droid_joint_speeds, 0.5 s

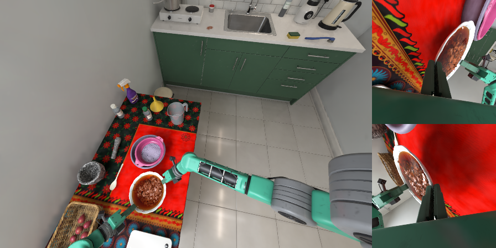R joints -15 -55 85 38 65 -59 24, 367 7 74, 24 67 -70, -24 -66 -71, 4. L joints 16 -27 74 24 77 -106 9, 397 179 73, 0 -71 -70, 0 -70 71, 4. Torso joints 479. Base. Camera 242 -49 853, 31 -36 -88, -75 -66 0

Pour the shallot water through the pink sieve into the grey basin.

[0.25, 0.02, -0.10, 0.28, 0.08, -0.45, 0.06, 1.00, -0.16, -0.25, 0.22, 0.15, 0.01, 0.10, 0.21, 1.00, 0.004, 0.000, 0.000, 0.000]
